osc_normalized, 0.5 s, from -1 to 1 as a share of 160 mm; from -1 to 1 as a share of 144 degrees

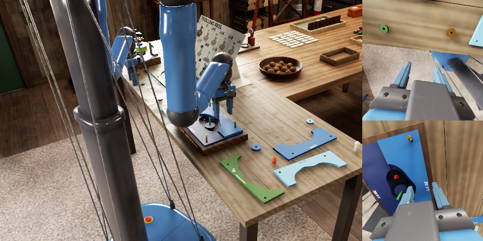R 349 -142 71, 0 0 -100, 93 -38 0, 49. L 289 351 103, 0 0 -100, -42 -91 0, 59. Base. Camera -600 -900 830, 57 61 -54, 69 -72 -8

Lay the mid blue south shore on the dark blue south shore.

[0.099, -0.431, 0.011, 0.002, 0.000, -0.123, -0.30, 0.000, 0.000, 0.000, 0.000, 0.000, 0.000, -0.25, 0.000, 0.000, 0.000]
